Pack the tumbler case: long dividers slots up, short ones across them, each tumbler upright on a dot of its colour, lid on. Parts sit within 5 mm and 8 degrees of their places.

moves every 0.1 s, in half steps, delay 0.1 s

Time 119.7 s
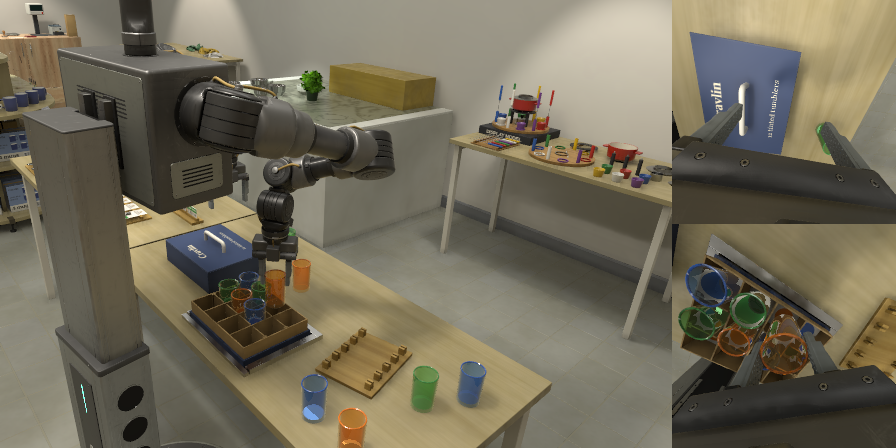C524 R468682550500600500600500496054e524590544 L418668648500600500578500562110e371563665

R500568500
R500562500
R500546500
R500526500
R498516499502500501516
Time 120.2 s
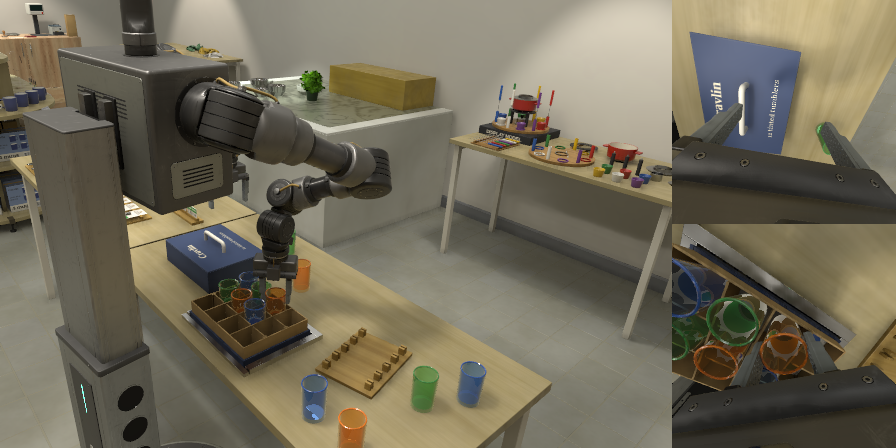C524 R468696550500600500600500496054e522600539 L418668648500600500578500562110e371563665

hold
hold
R500500500
hold
hold
R500480500
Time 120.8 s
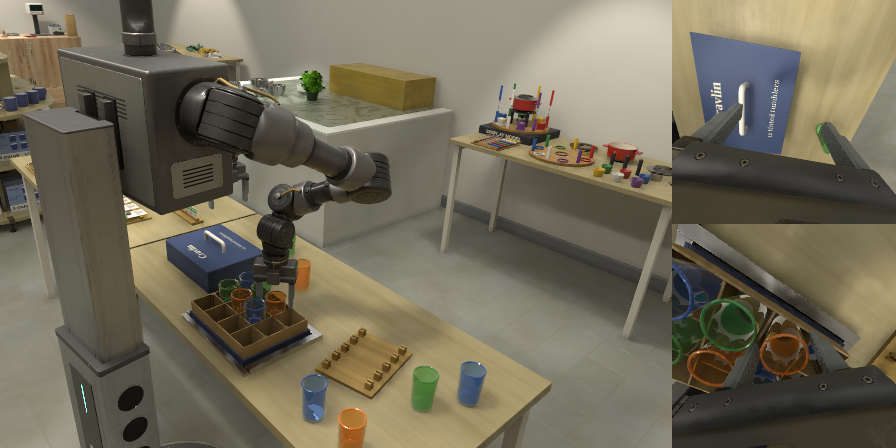C524 R468698550500600501600500496070e522602538 L418668648500600500578500562110e371563665

R504458498498500499500
R516432492
R533422482498500499506
R564440465
R589472451e573456415
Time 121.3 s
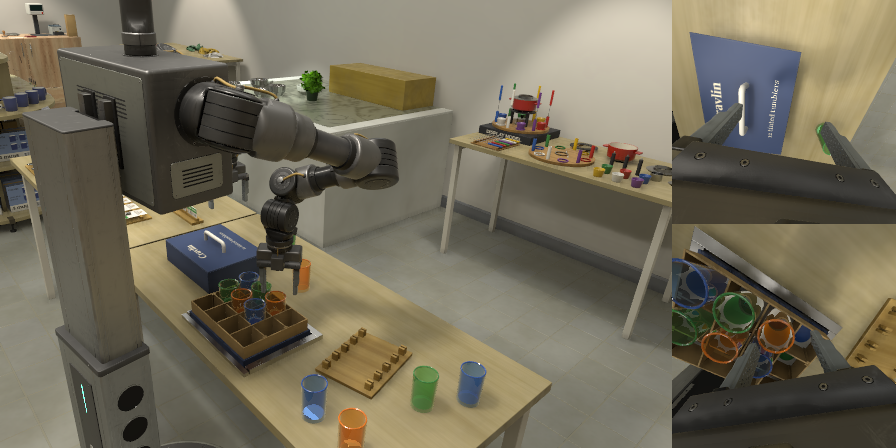C524 R472685548500600500600500496076e526594539 L418668648500600500578500562110e371563665

R604494441e581466381
R607498440e572468369
R607498440e563466362
R605498443
R603498445
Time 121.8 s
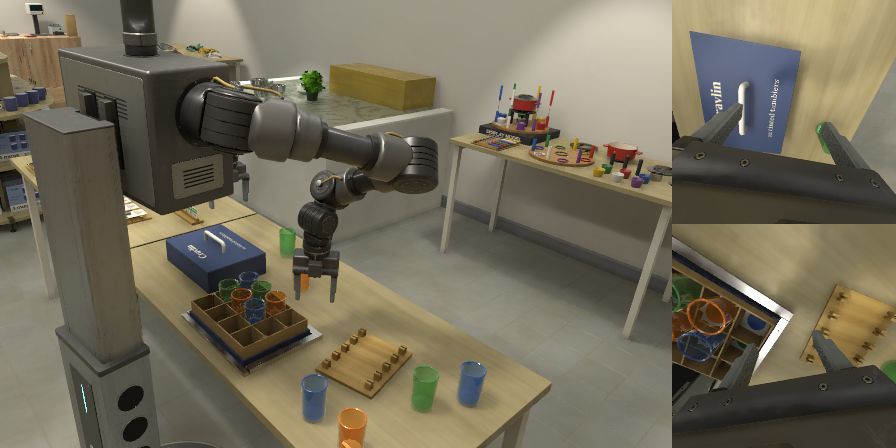C524 R497683534500600500600500496076e543585513 L418668648500600500578500562110e371563665

R605498443
R606500442
R606500442503500500500
R607500443e501466396
R605500443
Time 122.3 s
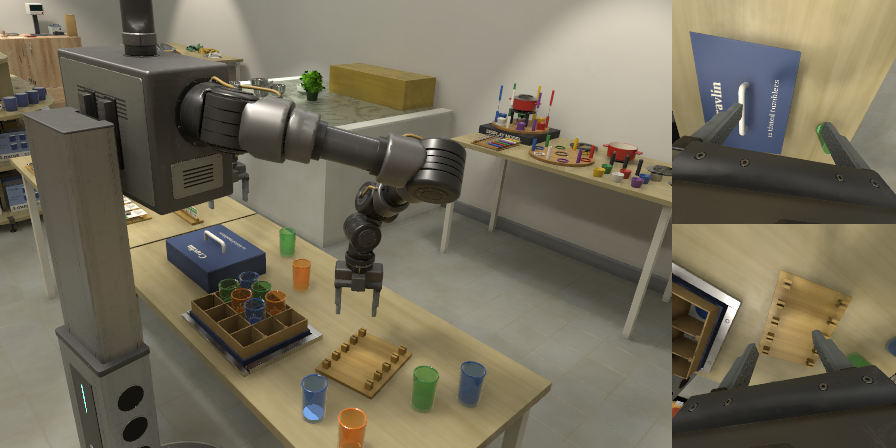C524 R522683520500600500600500496076e549577481 L418668648500600500578500562110e371563665

R603500445
R605502443
R606502445
R606504442
R606504442
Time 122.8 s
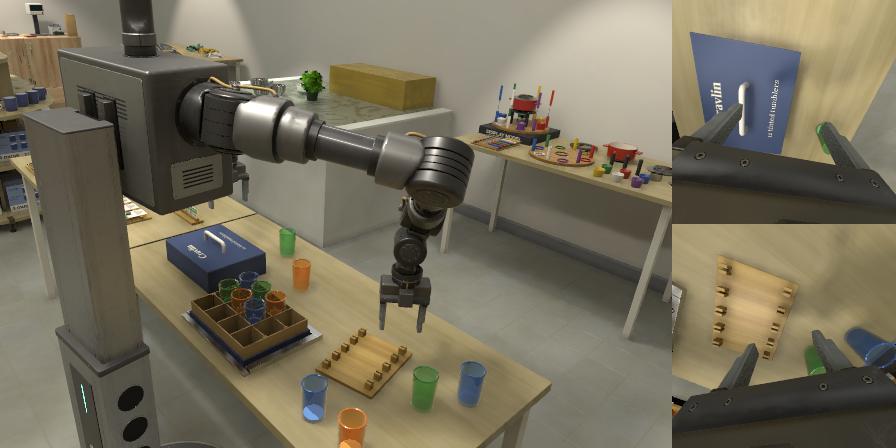C524 R548684506500600500600500496076e547571463 L418668648500600500578500562110e371563665

R606504442
R606502445
R605502443
R601504445
R590508450
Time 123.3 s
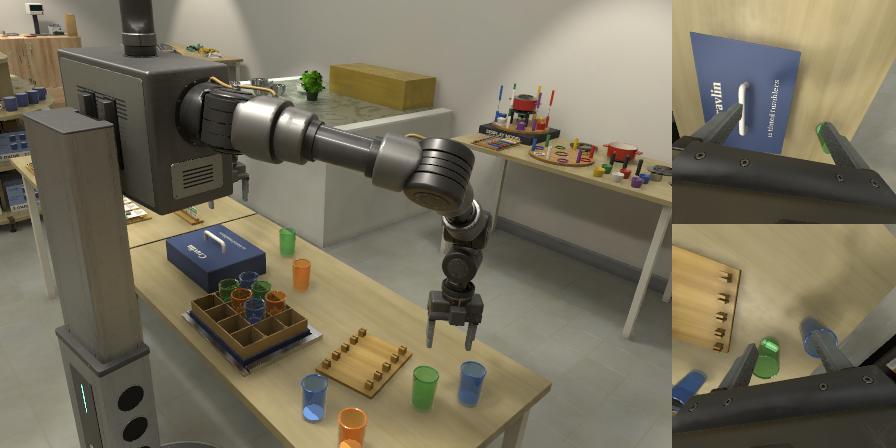C524 R573684492500600500600500496076e546571458 L418668648500600500578500562110e371563665

R562512467
R536516482
R516514492
R508510496
hold
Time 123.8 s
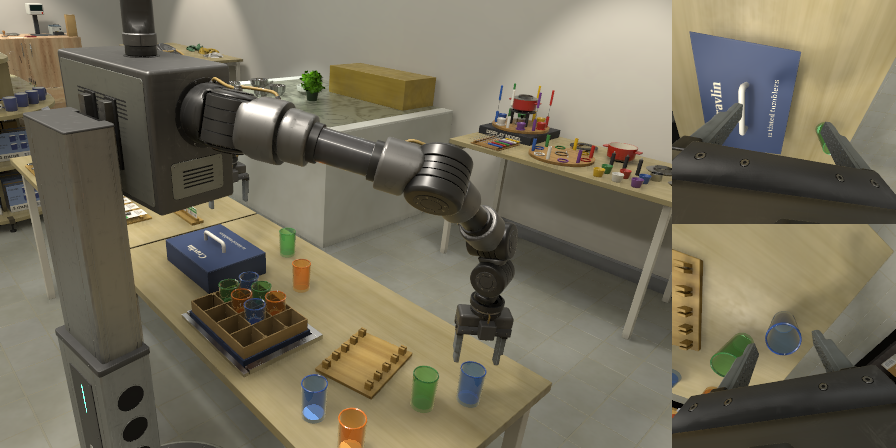C524 R585688486500600500600500495076e546574462 L418668648500600500578500562110e371563665

hold
hold
R499512494
R496524492
R494540491
R495548496
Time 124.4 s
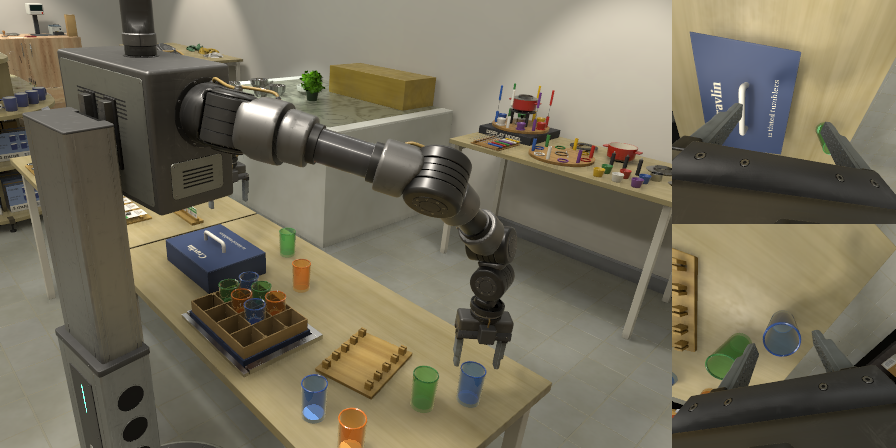C524 R585690484500600500600500495076e546576463 L418668648500600500578500562110e371563665

R498544499
R500532500500500500469
R502516501
R500506500
hold
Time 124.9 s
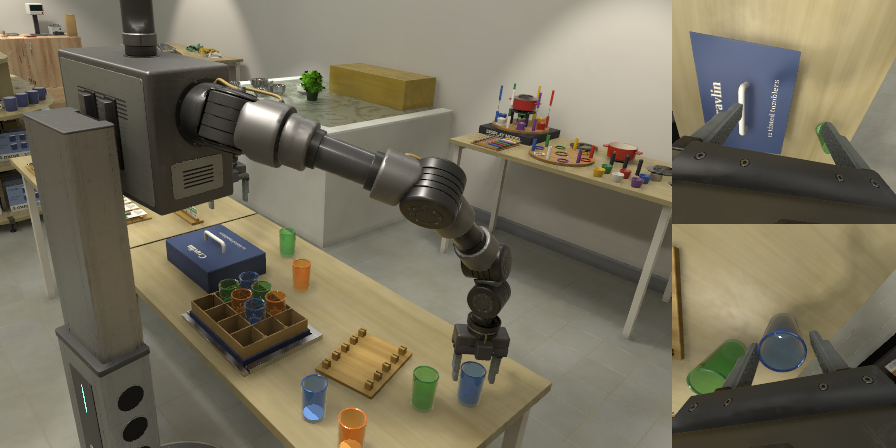C524 R585699484500600500600500495062e546583467 L418668648500600500578500562110e371563665

hold
hold
R500500500
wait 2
R497480500
R493458502
R479430512
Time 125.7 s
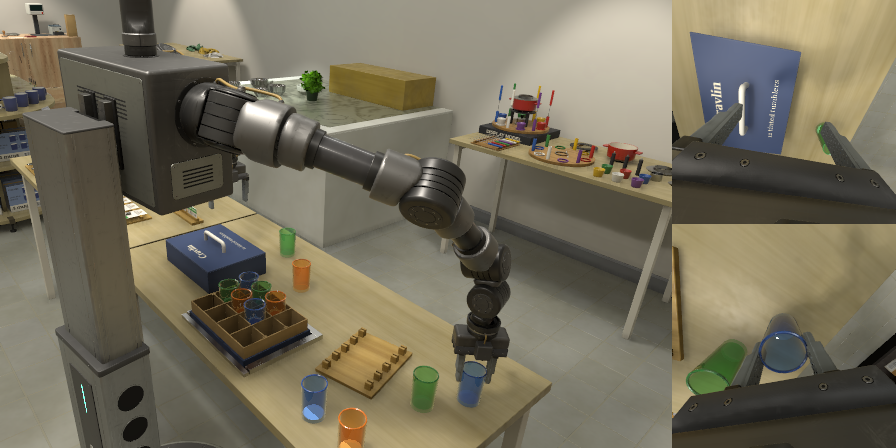C524 R585698484500600500600500496053e546582467 L418668648500600500578500562110e371563665

R456414522
R433414533
R417424541
R404444548
R399458552
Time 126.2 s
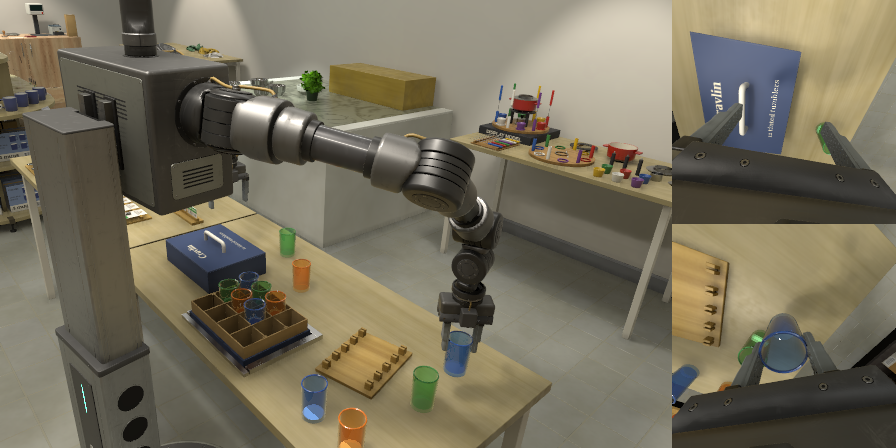C524 R573680490501600500600499496053e544569454 L418668648500600500578500562110e371563665

R393476553
R392486554e507496518
R389496555
R391498556
R389498555
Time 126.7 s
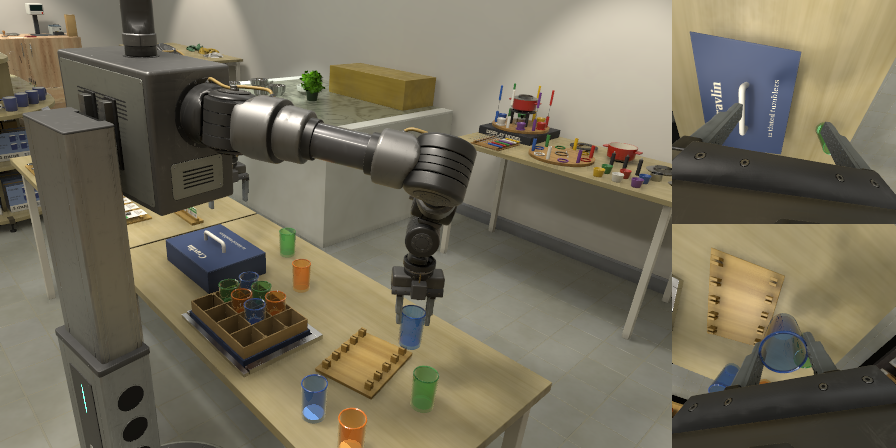C524 R548674502501600500600499496053e545567454 L418668648500600500578500562110e371563665

R391498553
R391498553
R392498554
R391498556e510524617
R391498556e505522634
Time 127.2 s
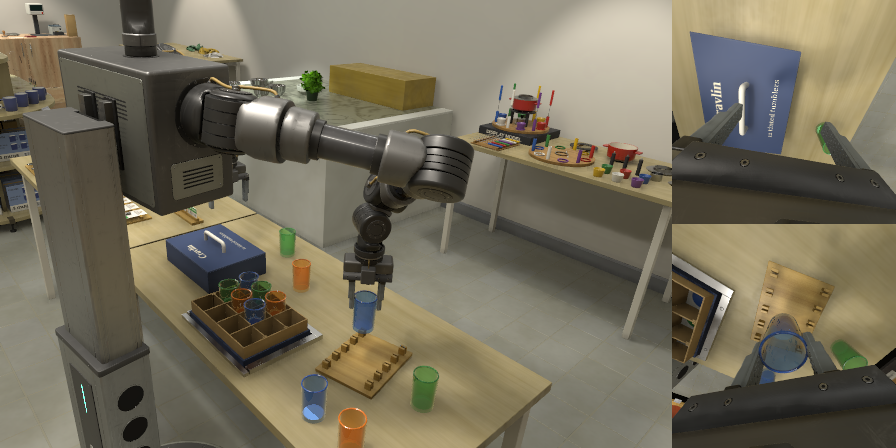C524 R522674516501600500600499496053e548573471 L418668648500600500578500562110e371563665

R391498553499500502500e494528642
R392498551e480532650
R392498554
R393500553
R401512549
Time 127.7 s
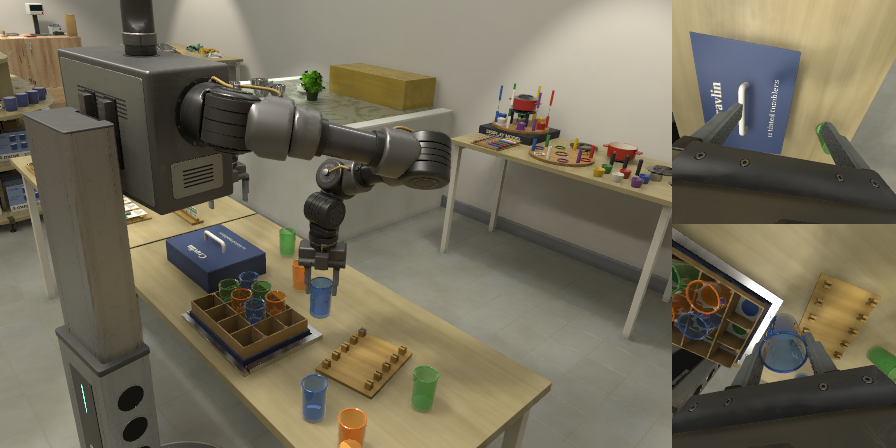C524 R495674529500600500600500496053e546580506 L418668648500600500578500562110e371563665

R415526541
R447536528
R476536512
R497526500
hold
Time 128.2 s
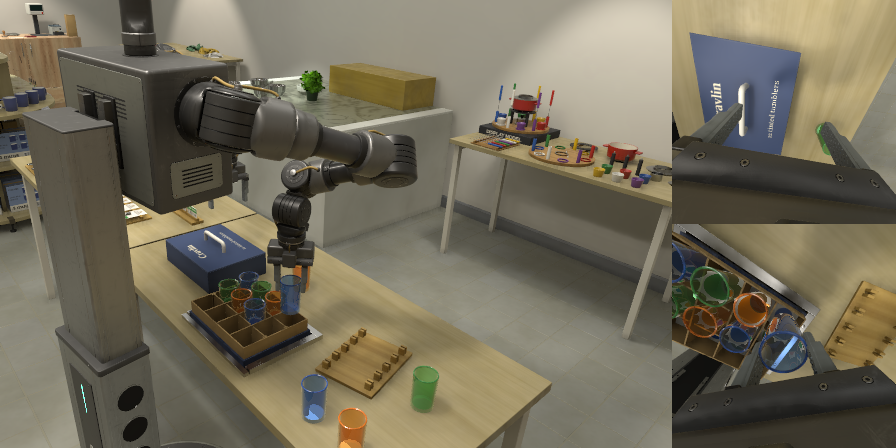C524 R478680538500600500600500496053e535589528 L418668649500600500578500562110e371563665

hold
hold
hold
hold
R498516499
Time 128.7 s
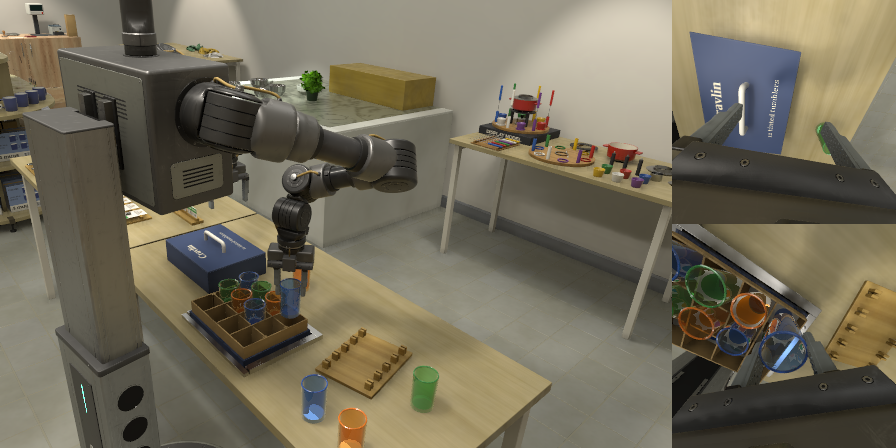C524 R478681538500600500600500496053e535591528 L418668648500600500578500562110e371563665

R500534497
R500558497e490538483
R501568498
R500564500
R500546500
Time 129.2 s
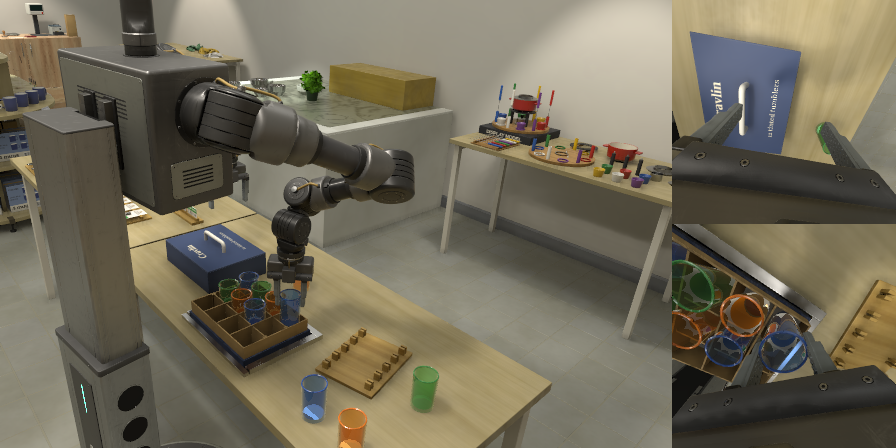C524 R478691538500600500600500496053e533597525 L418668648500600500578500562110e371563665

R500526500
R498514499500500500517
hold
hold
hold
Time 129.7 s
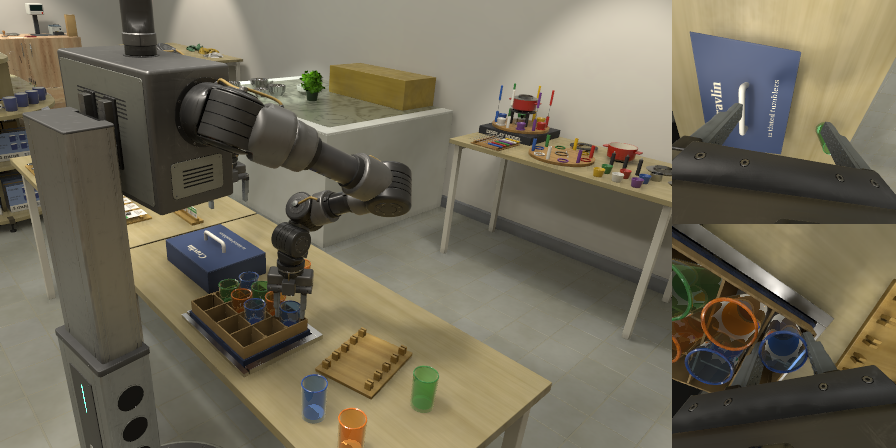C524 R478698537500600500600500496055e532602522 L418668648500600500578500562110e371563665

R500500500
hold
hold
R500500500
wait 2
R500484500
R501462498
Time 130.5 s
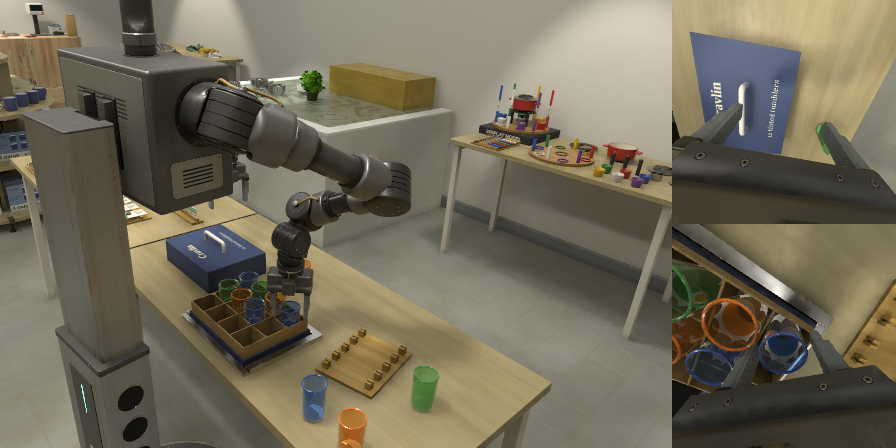C524 R478698538500600500600500496070e532602522 L418668648500600500578500562110e371563665

R504434498
R512418494498498499506
R539424484498492499500
R569446471500486500500
R592470461500482500500
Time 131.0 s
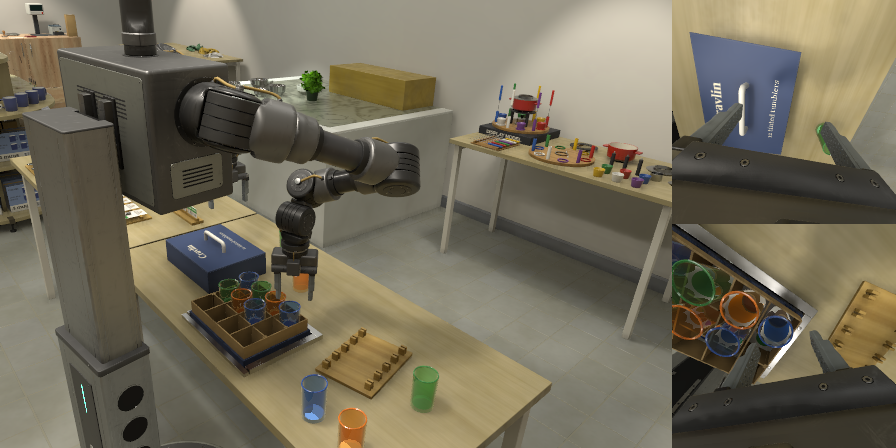C524 R483683536500600500600500499076e536592524 L418668649500600500578500562110e371563665

R601484455500480500500e552454374
R603494455500480500500e541456371
R599498457500480500500e529460374
R593500462500482500500e518468386
R585500466500482500500e509474402
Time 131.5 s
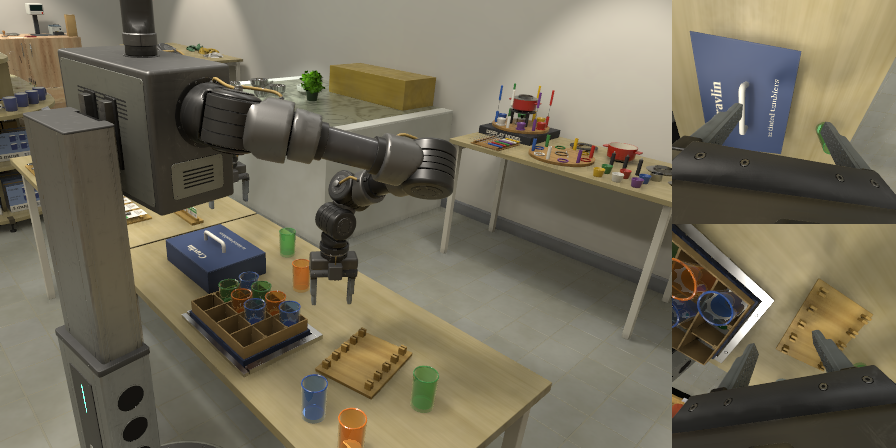C524 R507679525500600500599500515076e548580495 L418668648500600500578500562110e371563665

R565502473501486498500e503484430
R546502482501490498500e502486454
R523502490e500494480
Re500496493
R499500502500500500500
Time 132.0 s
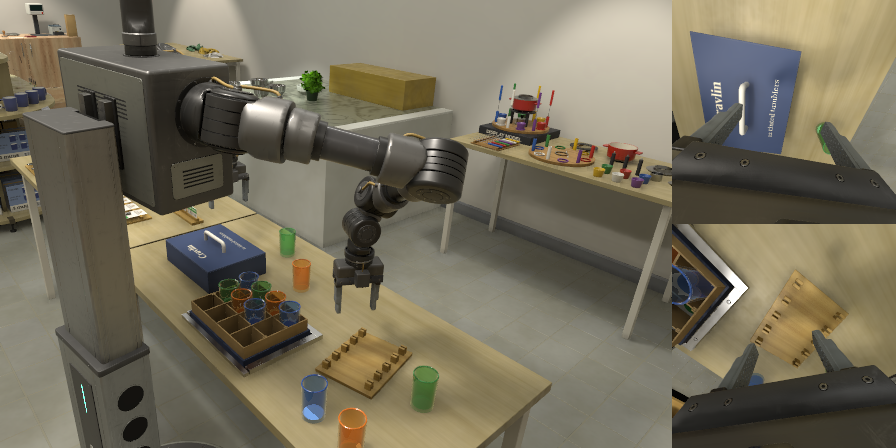C524 R519680520500600500597500524076e549576479 L418668648500600500578500562110e371563665

R499500502
hold
B496500495
B483500481
B467501463
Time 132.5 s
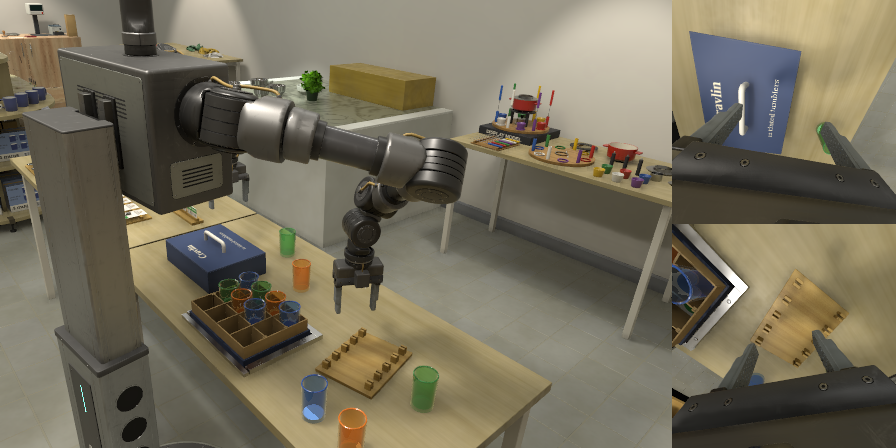C524 R519680519500600500597500523076e548576478 L418669648500600500579500562110e371563665

R494496491 L497494490 B455502449
R492496484 B451502445
B456502452
B471501468
B489500485
